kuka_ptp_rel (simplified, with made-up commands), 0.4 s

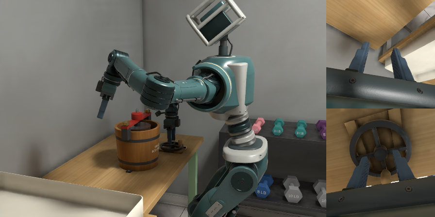R joints 69 56 -99 125 -115 75 74, 324 -202 55, -1 1 -100, -2 -100 -1, 45. L joints 118 79 -98 123 -93 94 -113, 407 361 328, 33 12 -94, -41 91 -3, 42. Torso joints 363. Base. Camera -225 1428 634, 33 -91 -23, -94 -34 -1

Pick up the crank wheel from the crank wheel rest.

R: PTP_REL {A1 -1.79, A2 -0.80, A3 -0.82, A4 -1.84, A5 -1.90, A6 -1.63, A7 -0.70}
